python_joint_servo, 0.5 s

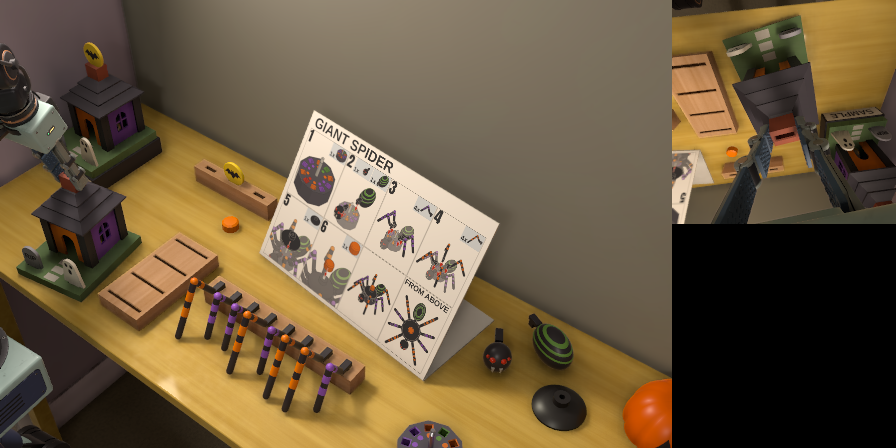R joints -56 -1 -29 134 -14 29 33, 394 145 188, 32 3 -95, -8 100 1, 33. Torso joints 337. Base. Camera -306 -869 1131, 61 40 -68, 55 -84 0
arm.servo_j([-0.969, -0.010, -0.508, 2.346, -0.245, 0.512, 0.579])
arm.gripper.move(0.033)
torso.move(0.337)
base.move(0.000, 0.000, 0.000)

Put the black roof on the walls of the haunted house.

arm.servo_j([-0.966, -0.004, -0.508, 2.351, -0.238, 0.498, 0.563])
arm.gripper.move(0.048)
